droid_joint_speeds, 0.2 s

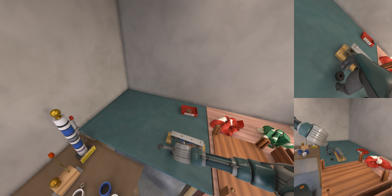R joints 49 57 -84 119 19 -73 90, 465 -179 804, -1 1 -100, 97 -26 -1, 44, tips 15 18 125, 24 76 125, 6 76 125, -10 40 66, -21 39 60. Torso joints 714. Base. Camera 141 -6 1453, 82 -1 -57, -2 -100 0

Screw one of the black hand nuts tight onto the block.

[-0.04, -0.02, -0.01, -0.04, -0.04, 0.03, 0.02, 0.55, 0.000, 0.000, 0.000, 0.000, 0.000, 0.000, 0.000, 0.000, 0.000, 0.000, 0.000, 0.000, 0.000, 0.000, 0.000, 0.000, 0.000, 0.000, 0.00]
